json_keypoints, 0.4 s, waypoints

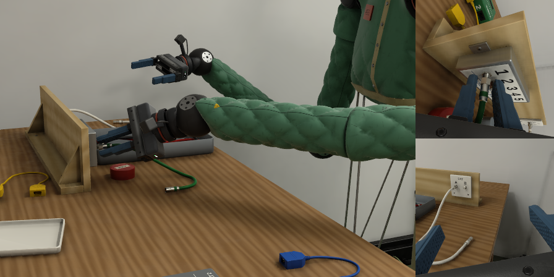R 725 -347 136, 91 41 -7, 41 -87 27, 110. L 893 269 81, 87 -34 -35, 10 -57 81, 20. Camera 977 1632 452, -21 -94 -25, -98 22 0
{"right": {"points": [616.2, -396.0, 144.1, 698.4, -290.2, 118.3, 752.2, -403.5, 152.7]}, "left": {"points": [788.4, 309.8, 122.9, 895.1, 257.2, 97.5, 891.0, 280.4, 64.6]}}

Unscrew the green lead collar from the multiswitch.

{"right": {"points": [615.9, -396.2, 144.1, 698.2, -290.4, 118.4, 751.9, -403.7, 152.8]}, "left": {"points": [784.7, 281.5, 141.1, 889.8, 246.4, 89.7, 882.7, 285.9, 68.3]}}
